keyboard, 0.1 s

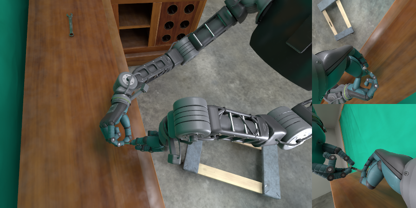R -29 574 184, 33 42 -85, -62 -58 -53, 0, tips 18 35 106, 20 50 107, 6 45 63, -10 43 56. L 15 542 186, -82 56 10, -57 -82 -5, 6, tips 15 -35 124, 24 -56 125, 7 -57 125, -10 -41 60. Base. Camera 1629, 11 85 51, 99 -13 0

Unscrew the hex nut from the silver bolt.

L> w1 x2 thumb 0 1 0 ring 0 0 -1
